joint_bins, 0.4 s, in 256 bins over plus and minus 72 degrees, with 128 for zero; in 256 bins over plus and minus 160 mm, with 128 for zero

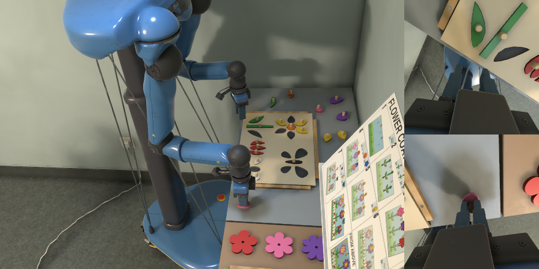R joints 18 -20 125 0 -105 -21, 295 -286 39, 0 0 -100, 5 -100 0, 11. L joints -22 -33 139 0 -106 49, 221 160 73, 0 0 -100, 46 -89 0, 35. Torso joints 665. Base. Camera 496 -1203 1185, -24 72 -65, 97 21 -13

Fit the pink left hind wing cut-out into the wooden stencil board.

111 132 134 128 118 117 1 128 128 128 128 128 128 94 128 128 128 128
